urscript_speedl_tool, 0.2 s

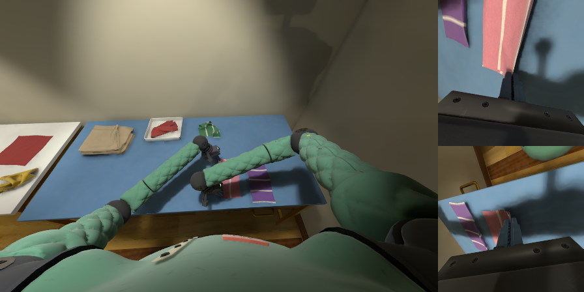R 11 830 297, 49 87 2, -87 49 -5, 2. L -3 828 529, 49 87 2, -87 49 -5, 2. Base. Camera 1667, 0 79 61, 100 0 0

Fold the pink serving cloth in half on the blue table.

speedl(in_tool([0.002, 0.097, 0.018, 0.16, -0.03, 0.02]), a=5) # right
rq_move(246) # right
speedl(in_tool([0.000, 0.095, 0.016, 0.15, -0.03, 0.02]), a=5) # left
rq_move(255) # left
set_base([0.000, 0.000, 0.00])
